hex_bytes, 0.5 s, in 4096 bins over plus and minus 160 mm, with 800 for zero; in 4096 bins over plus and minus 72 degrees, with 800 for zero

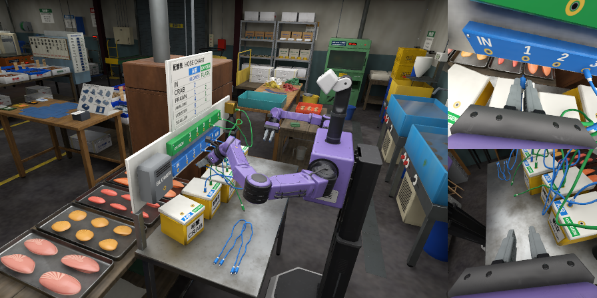R 306 701 1645, -35 64 -68, -89 -1 45, 28. L -99 657 1206, -71 64 29, 37 0 93, 12. Base. Camera 929, 1 43 90, 100 -3 0

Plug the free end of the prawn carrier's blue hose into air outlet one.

800800800800800800B3293C7F89987FF82C800FFF800800800
